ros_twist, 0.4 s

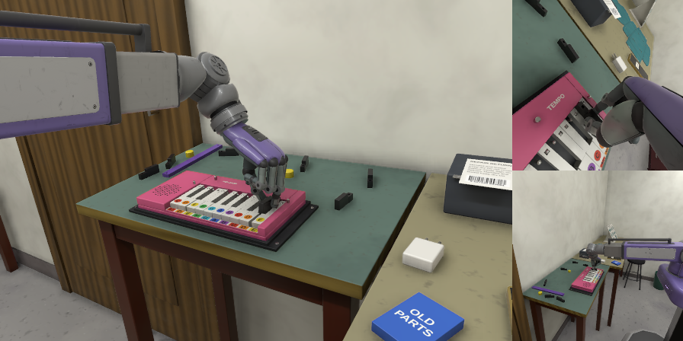R 597 -173 907, -15 5 -99, -1 -100 -5, 0, tips 23 44 120, 21 65 123, 7 37 86, -9 31 79, -18 32 71. Base. Camera 31 -453 1214, 83 42 -37, 43 -90 -7

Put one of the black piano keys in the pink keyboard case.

twist: {linear: {x: 0.000, y: 0.000, z: 0.000}, angular: {x: 0.00, y: 0.00, z: 0.00}}
gripper: {position: 0.010}
thumb: {thumb_x: 0.001, thumb_y: -0.030, thumb_z: 0.007}
index: {index_x: 0.000, index_y: 0.009, index_z: 0.002}
middle: {middle_x: 0.000, middle_y: 0.000, middle_z: 0.000}
ring: {ring_x: 0.000, ring_y: 0.000, ring_z: 0.000}
little: {little_x: 0.000, little_y: 0.000, little_z: 0.000}
cmd_vel: {linear: {x: 0.000, y: 0.000}, angular: {z: 0.000}}
